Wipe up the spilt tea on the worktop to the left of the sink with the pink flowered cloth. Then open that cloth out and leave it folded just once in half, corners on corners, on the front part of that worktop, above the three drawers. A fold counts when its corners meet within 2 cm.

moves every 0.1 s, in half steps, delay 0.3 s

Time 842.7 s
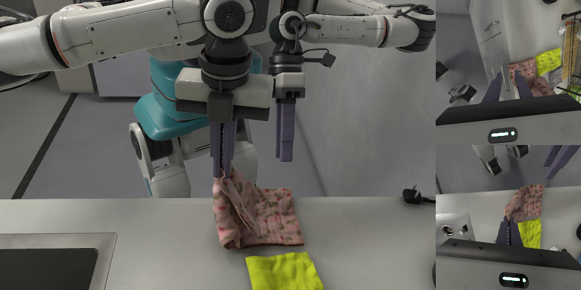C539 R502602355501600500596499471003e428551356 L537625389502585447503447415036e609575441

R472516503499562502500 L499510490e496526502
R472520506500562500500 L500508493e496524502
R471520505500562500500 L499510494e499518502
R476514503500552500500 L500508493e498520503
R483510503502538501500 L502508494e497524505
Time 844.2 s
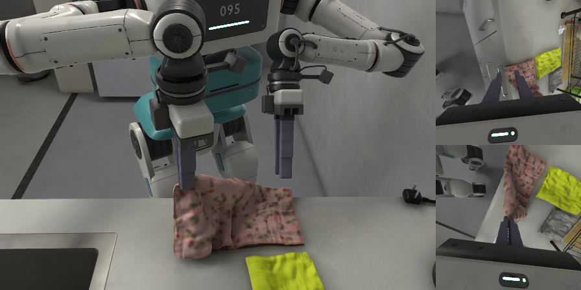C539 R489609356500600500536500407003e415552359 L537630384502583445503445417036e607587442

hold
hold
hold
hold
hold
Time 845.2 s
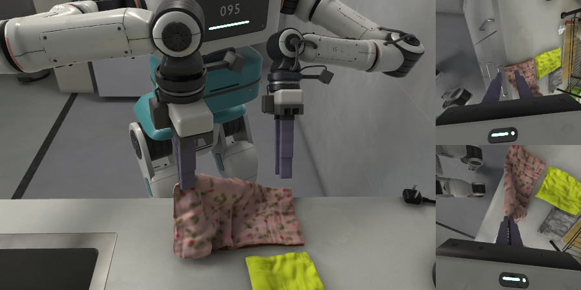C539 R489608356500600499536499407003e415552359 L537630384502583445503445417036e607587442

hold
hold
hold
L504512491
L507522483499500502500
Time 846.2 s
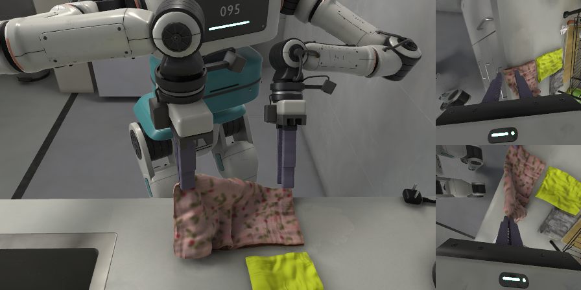C539 R489609356500600499536499407003e415552359 L539635380502583444503444417036e607590444

hold
hold
L499500502500500500464
hold
L500500500
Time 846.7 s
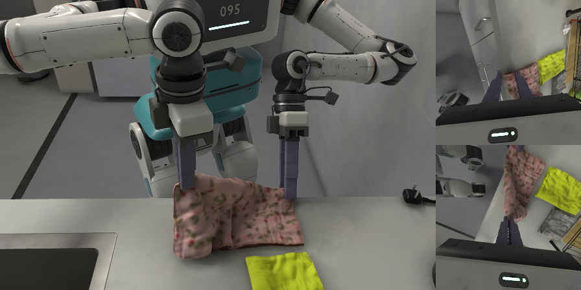C539 R489608356500600499536499407003e415552359 L540638377502583444502444417036e607594446

hold
hold
hold
hold
hold
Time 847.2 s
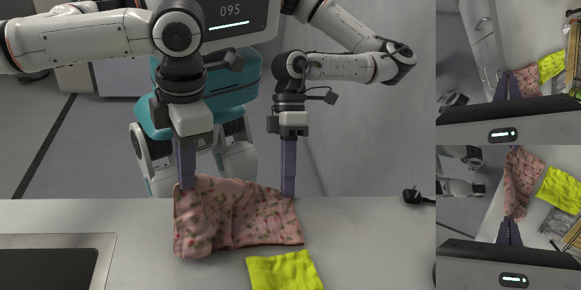C539 R489608356500600499536499407003e415552359 L540638377501583444502444418003e607594446

R501498491 L507486486
R500494481 L515468469499500502500
R501492477 L521452454497498501500
R503492478500502500500 L525440447496498499500
R502490472 L526436443496500499500e503462485
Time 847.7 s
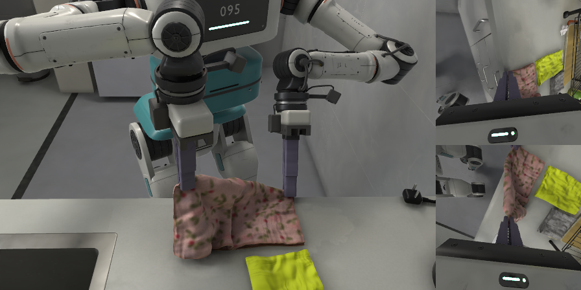C539 R490608354500600499536499407003e415552359 L541636375501583444502444418003e607593445

R502488465 L527436441496500499500e503460485
R504488462 L527436441496500499500e499460483
R503488463 L527436441493500500500
R502490472 L529436442
R500492481 L526438446496500499500
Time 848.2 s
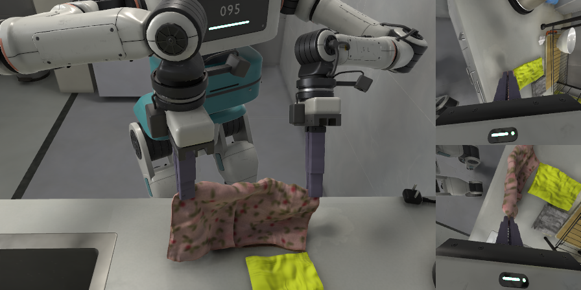C539 R490605345500600500535500406003e418552358 L549618358502580441503441420003e607582440

R501494484 L520452456496500499500
R503494485 L514468471
R501496491 L507482486
hold
hold
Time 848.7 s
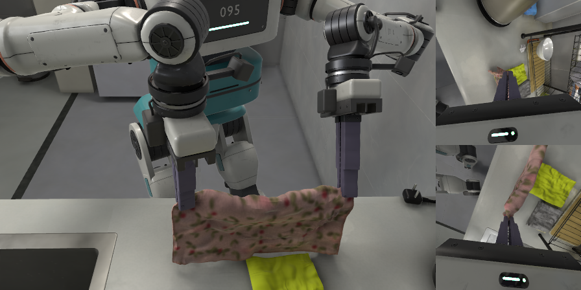C539 R491603339500600500536500407003e420551358 L555603345502578438503438422003e605575436

hold
hold
hold
hold
hold
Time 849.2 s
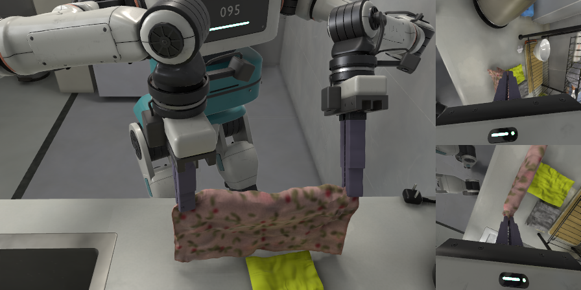C539 R490603339500600500535500406003e420551358 L555603345502578438503438422003e605575436

hold
hold
hold
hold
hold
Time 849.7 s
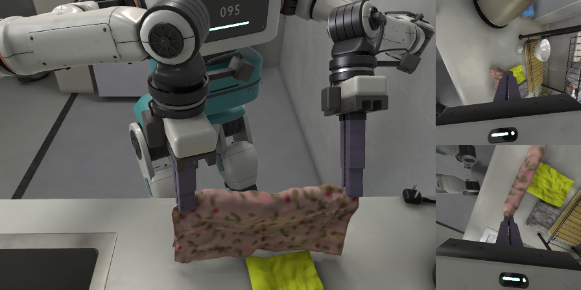C539 R490603339500600500535500406003e420551358 L555603345502578438503438422003e605575436

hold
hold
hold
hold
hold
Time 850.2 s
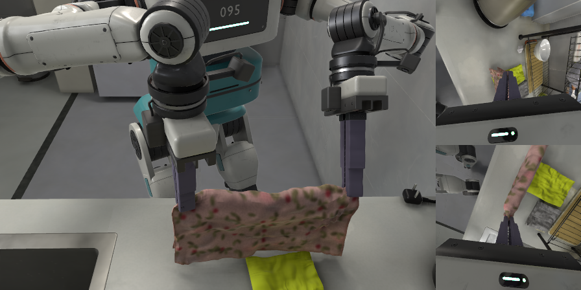C539 R490603339500600500535500406003e420551358 L555603345502578438503438422003e605575436

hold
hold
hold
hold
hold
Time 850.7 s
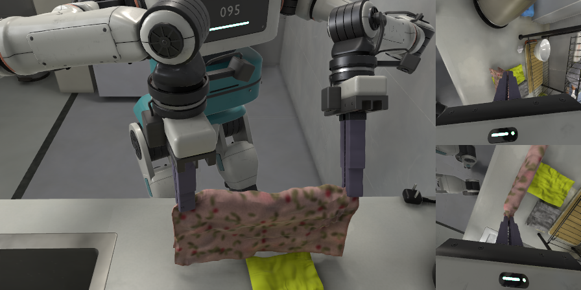C539 R490603339500600500535500406003e420551358 L555603345502578438503438422003e605575436

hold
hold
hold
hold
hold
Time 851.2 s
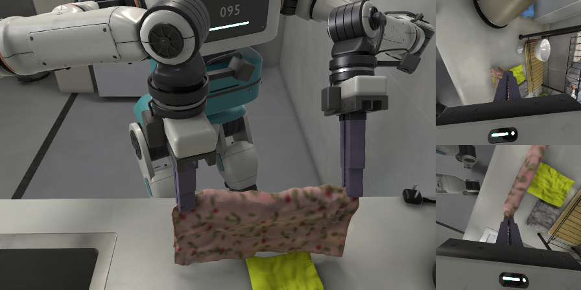C539 R490603339500600500535500406003e420551358 L555603345502578438503438422003e605575436

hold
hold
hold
R500522500503496499500 L501520498
R499542504503492499500 L500540500
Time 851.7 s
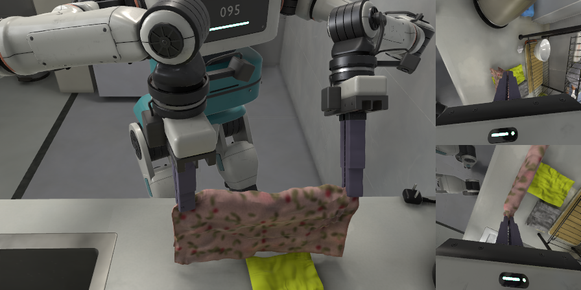C539 R490603339500600500535500406003e420551358 L555603345502578438503438422003e605575436

R498548521500494500500 L501548517503500499500
R498546539500496500500 L497544537507500500500e512514518
R499544549 L498544547512500501500
R499544549 L498544547512500501500
R500544548 L498546547512500501500
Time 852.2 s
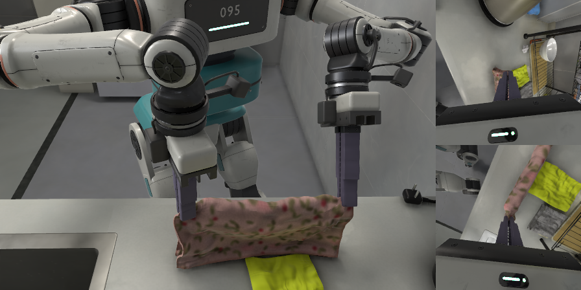C539 R490612343500600500540500408003e417555358 L555612349502580440503440420003e606579439

R498544547 L501546546512500501500
R498546547 L499548545512500501500
R498548547 L499548545512500501500
R499546545 L497548544512500501500e510514518
R500546543e501510498 L500546540510500499500e509508515
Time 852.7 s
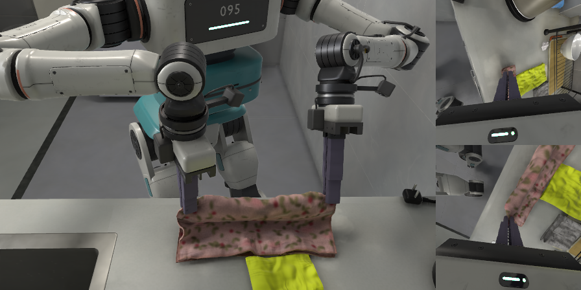C539 R490624355500600501540500408003e415559358 L555623360502585447503447415003e609583443

R499540538 L498538535509500501500e506510513
R498530528 L500528526507500500500e502514511
R499516516 L500516514e501508506
L499506504
hold
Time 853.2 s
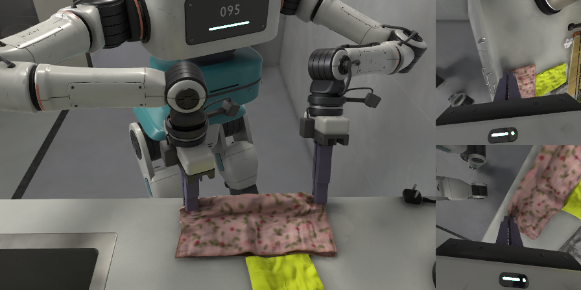C539 R490637368500600501540501408003e415563358 L555636372501590455503455411003e611588449

hold
R500502500500500500525 L500500500500500500517
hold
L500500500
hold
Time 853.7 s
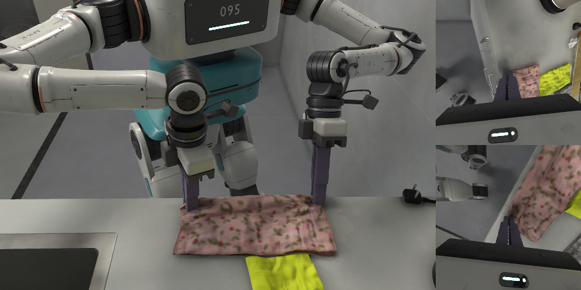C539 R490637368500600501540501408003e415563358 L555637372502590456503456410003e611589449

hold
hold
hold
hold
hold
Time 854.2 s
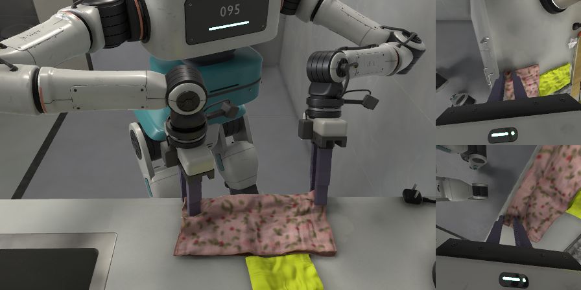C539 R490637368500600501540501408028e415563358 L555637372502590456503456410020e611589449

hold
hold
hold
hold
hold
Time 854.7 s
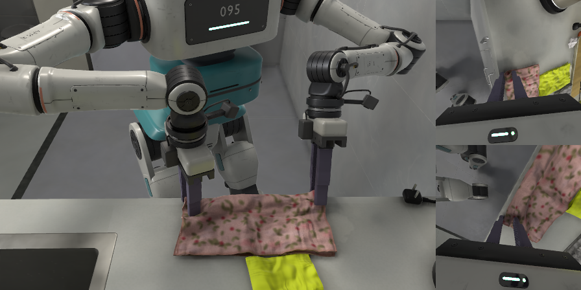C539 R490637368500600501540501408028e415563358 L555637372502590456503456410020e611589449

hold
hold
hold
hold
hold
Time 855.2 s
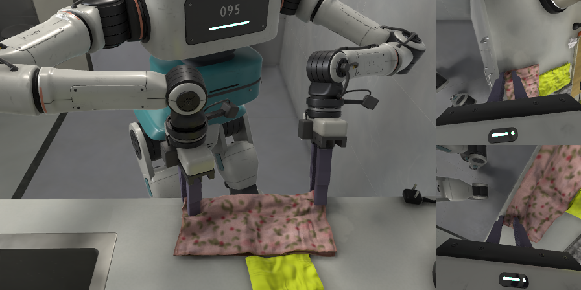C539 R490637368500600501540501408028e415563358 L555637372502590456503456410020e611589449

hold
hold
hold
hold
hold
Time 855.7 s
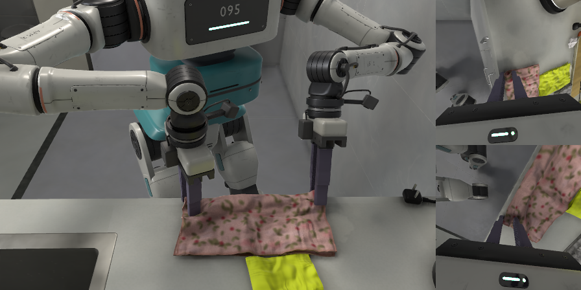C539 R490637368500600501540501408028e415563358 L555637372502590456503456410020e611589449

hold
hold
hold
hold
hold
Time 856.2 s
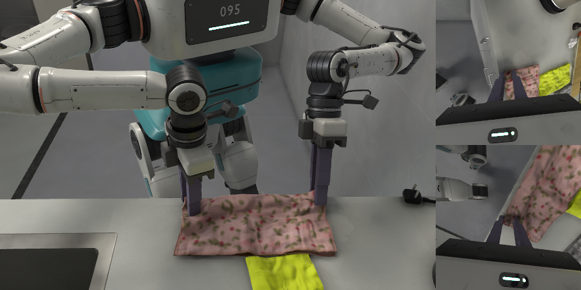C539 R490637368500600501540501408028e415563358 L555637372502590456503456410020e611589449

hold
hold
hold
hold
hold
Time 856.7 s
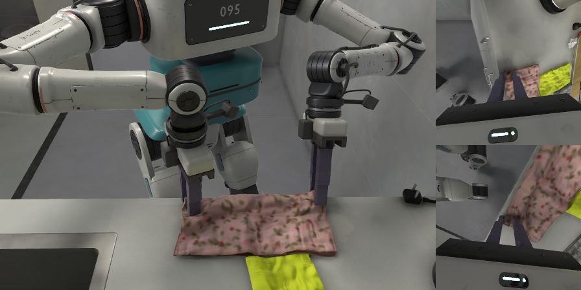C539 R490637368500600501540501408028e415563358 L555637372502590456503456410020e611589449

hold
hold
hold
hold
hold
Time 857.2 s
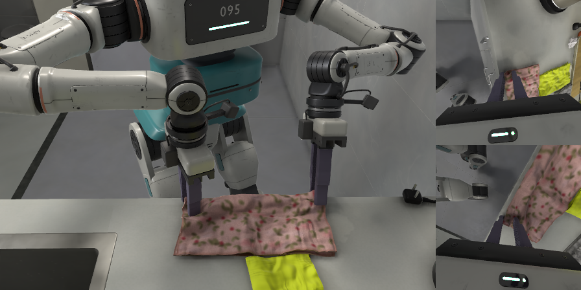C539 R490637368500600501540501408028e415563358 L555637372502590456503456410020e611589449

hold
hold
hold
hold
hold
